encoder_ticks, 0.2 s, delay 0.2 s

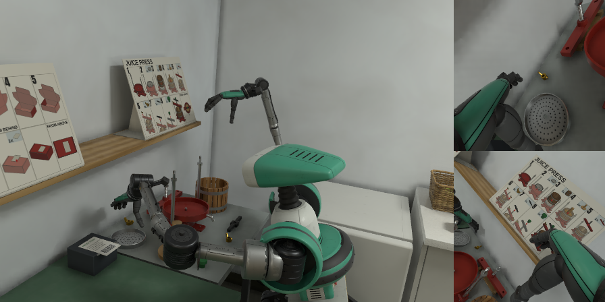R joints 150 70 -62 80 98 -99 1, 458 -406 449, 36 12 -92, 88 29 38, 96, tips 15 -12 123, 21 106 124, 4 106 125, -13 107 122, -28 104 102. L joints 110 16 -77 68 79 -66 14, 681 -41 95, 2 -3 -100, -77 63 -3, 96, tips 15 36 106, 21 -129 107, 4 -130 108, -13 -130 105, -30 -122 87. Torso joints 113. Base. Camera 93 1195 775, 19 -94 -28, -97 -22 7
3751,2849,1343,2961,3164,924,2059,96,15,-12,123,21,106,124,4,106,125,-13,107,122,-28,104,102,3305,2233,1174,2824,2945,1302,2202,96,15,36,106,21,-129,107,4,-130,108,-13,-130,105,-30,-122,87,113,0,0,2048

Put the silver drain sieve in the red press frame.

3752,2849,1343,2960,3164,923,2059,96,15,-12,123,21,106,124,4,106,125,-13,107,122,-28,104,102,3264,2222,1164,2811,2916,1345,2192,96,15,36,106,21,-129,107,4,-130,108,-13,-131,104,-30,-124,85,113,0,0,2048
